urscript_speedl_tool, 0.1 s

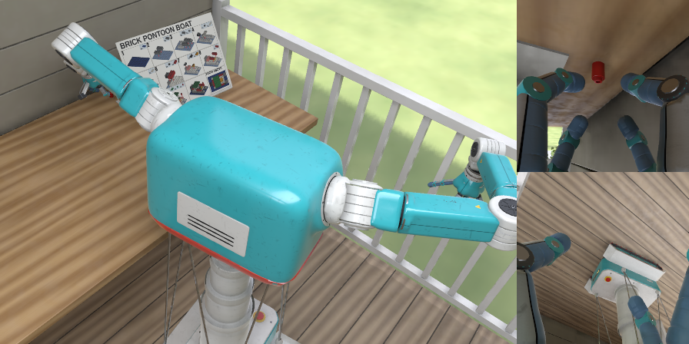R 687 1004 985, -1 100 0, -74 0 -68, 75, tips 0 -44 123, 96 0 108, 0 44 123, -96 0 109. L -462 1070 1540, 18 82 55, -86 40 -31, 45, tips 0 30 123, 30 0 123, 0 -29 123, -29 0 123. Base. Camera 1134, 7 68 73, 99 -10 0

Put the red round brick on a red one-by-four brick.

speedl(in_tool([0.000, 0.000, 0.000, 0.00, 0.00, 0.00]), a=5) # right
rq_move(103) # right
set_thumb([0.000, 0.000, 0.000]) # right
set_index([0.000, 0.000, 0.000]) # right
set_middle([0.000, 0.000, 0.000]) # right
set_ring([0.000, 0.000, 0.000]) # right
speedl(in_tool([-0.016, -0.035, 0.096, 0.00, 0.00, 0.00]), a=5) # left
rq_move(161) # left
set_thumb([0.000, 0.000, 0.000]) # left
set_index([0.000, 0.000, 0.000]) # left
set_middle([0.000, 0.000, 0.000]) # left
set_ring([0.000, 0.000, 0.000]) # left
set_base([0.000, 0.000, 0.00])
